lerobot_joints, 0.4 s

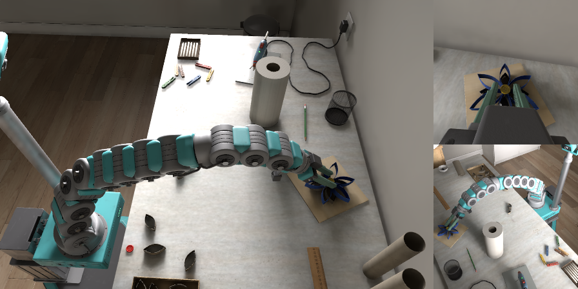R joints -37 14 17 7 -26 18 1, 882 96 79, 77 5 -63, 7 -100 0, 31. Torso joints 216. Camera 568 -392 895, -3 59 -81, 100 5 0
{"j1.pos": -36.5, "j2.pos": 14.2, "j3.pos": 17.1, "j4.pos": 6.6, "j5.pos": -26.2, "j6.pos": 17.8, "j7.pos": 1.2, "grip.pos": 38, "t1.pos": 216.3}

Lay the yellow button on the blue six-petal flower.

{"j1.pos": -36.4, "j2.pos": 13.9, "j3.pos": 16.9, "j4.pos": 6.6, "j5.pos": -26.6, "j6.pos": 18.0, "j7.pos": 1.4, "grip.pos": 40, "t1.pos": 216.3}
